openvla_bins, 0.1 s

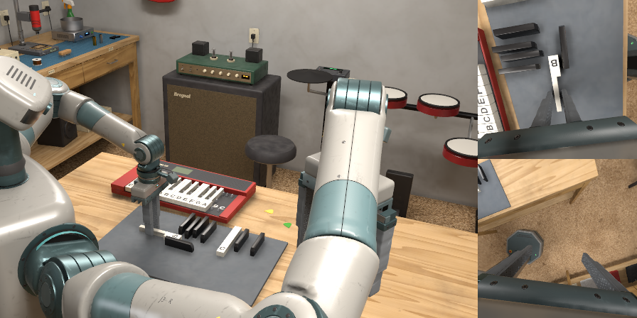R 151 161 827, -2 90 44, 63 35 -69, 128. L -258 206 1591, -3 90 44, -39 39 -83, 23. Base. Camera 1776, 2 -90 -44

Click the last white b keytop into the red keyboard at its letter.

128 128 128 128 128 128 255 128 128 128 128 128 128 47 128 128 128
